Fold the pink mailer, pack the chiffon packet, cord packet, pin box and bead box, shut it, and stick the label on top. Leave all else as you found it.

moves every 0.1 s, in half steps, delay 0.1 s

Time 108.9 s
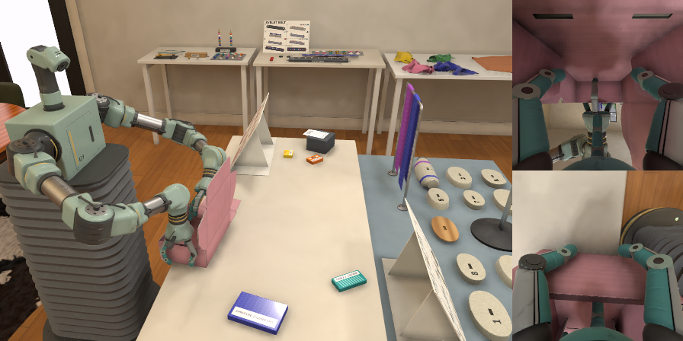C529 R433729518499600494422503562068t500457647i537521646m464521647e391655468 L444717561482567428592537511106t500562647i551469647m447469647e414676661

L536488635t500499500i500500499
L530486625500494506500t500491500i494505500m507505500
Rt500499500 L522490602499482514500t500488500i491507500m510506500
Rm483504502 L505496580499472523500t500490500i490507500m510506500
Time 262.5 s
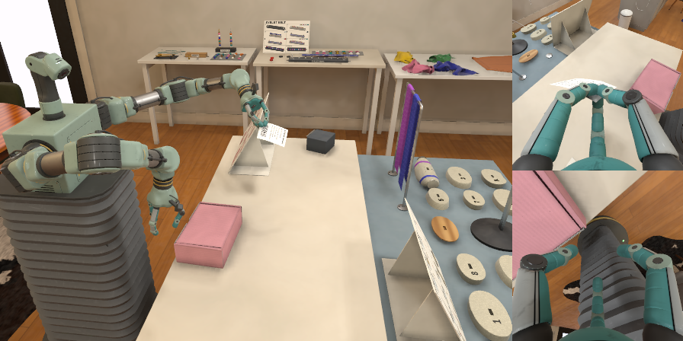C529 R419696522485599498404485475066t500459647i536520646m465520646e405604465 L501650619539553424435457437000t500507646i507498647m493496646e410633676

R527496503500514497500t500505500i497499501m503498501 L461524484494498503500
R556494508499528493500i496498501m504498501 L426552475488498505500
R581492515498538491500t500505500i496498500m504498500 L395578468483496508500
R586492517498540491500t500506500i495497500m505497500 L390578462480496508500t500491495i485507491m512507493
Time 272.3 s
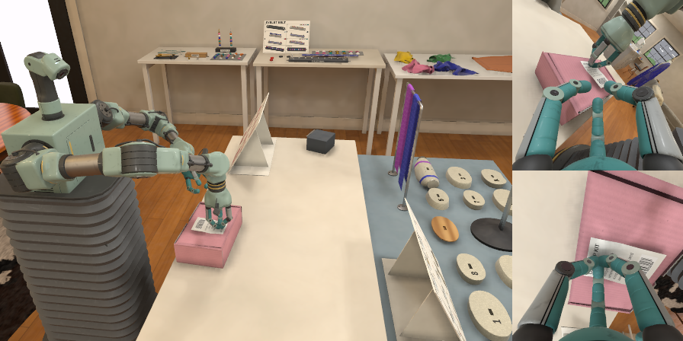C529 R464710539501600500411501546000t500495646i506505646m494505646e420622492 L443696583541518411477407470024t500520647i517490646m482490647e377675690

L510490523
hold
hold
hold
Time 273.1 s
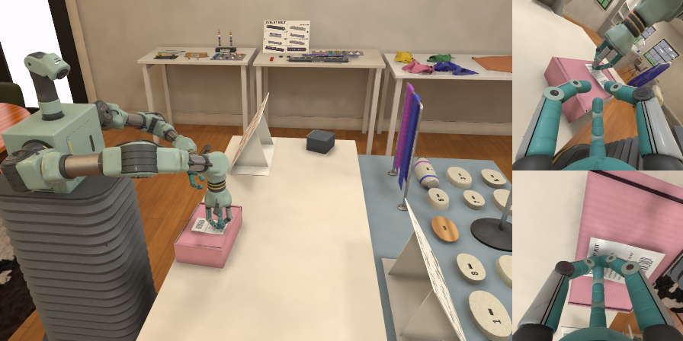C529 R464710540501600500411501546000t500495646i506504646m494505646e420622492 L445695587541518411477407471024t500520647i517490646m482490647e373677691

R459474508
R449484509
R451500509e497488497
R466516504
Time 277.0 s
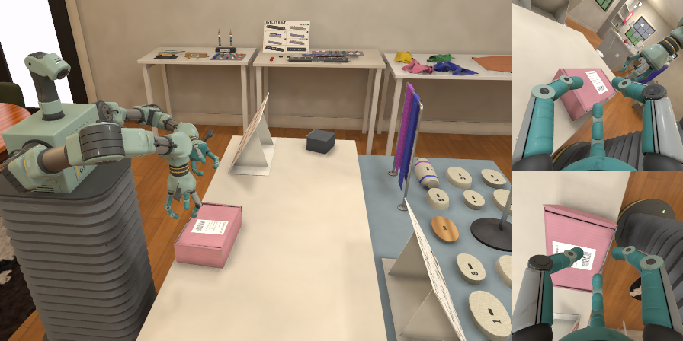C529 R437687525501600501411501546049t500467647i528516646m472516646e406599471 L447684597541518411477407471050t500533647i529483647m472484647e369669696

R461484425
R478492461
hold
L500498500
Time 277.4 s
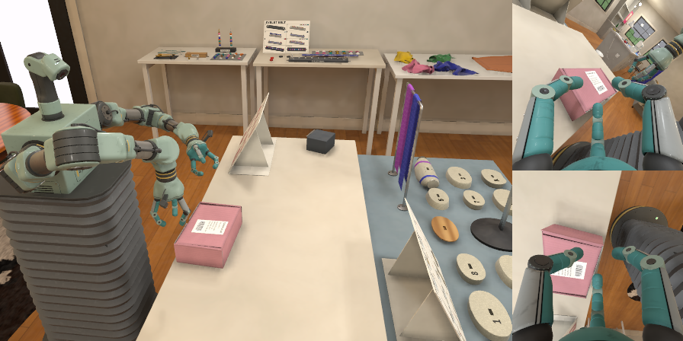C529 R431685513501600501411500546049t500467647i528516647m472516646e397596459 L447684597541518411477407471050t500533647i529483647m472484647e369669696

hold
hold
hold
hold
L496498498
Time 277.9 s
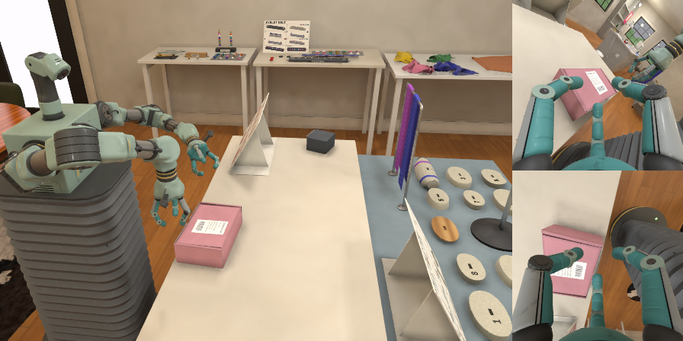C529 R431685514500600500411500546049t500467647i528516647m472516646e397596459 L447684597541518411477407471050t500533647i529483647m472484647e370669696

hold
hold
L496496498
hold
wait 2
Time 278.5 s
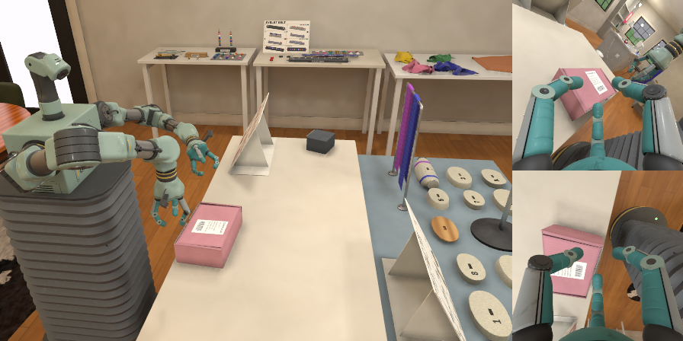C529 R431685514500600500411500546049t500467647i528516647m472516646e397596459 L447684597541518411477407471050t500533647i529483647m472484647e369669696

hold
hold
hold
hold
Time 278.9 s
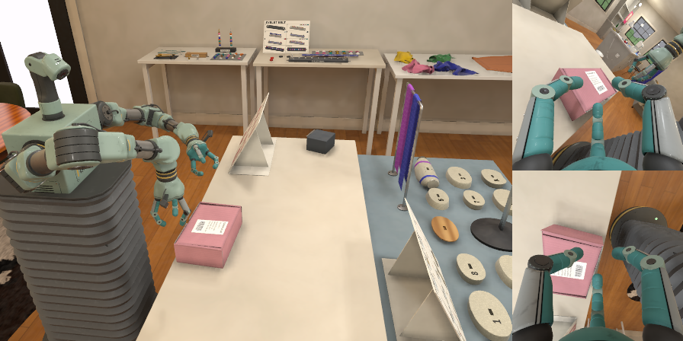C529 R431685514500600500411500546049t500467647i528516647m472516646e397596459 L447684597541518411477407471050t500533647i529483647m472484647e369669696

hold
hold
hold
hold
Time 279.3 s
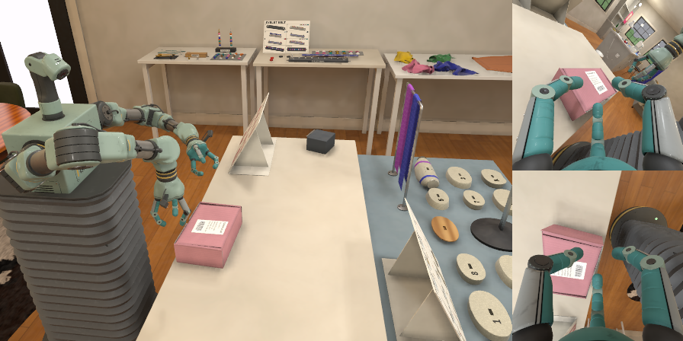C529 R431685514500600500411500546049t500467647i528516647m472516646e397596459 L447684597541518411477407471050t500533647i529483647m472484647e369669696

done
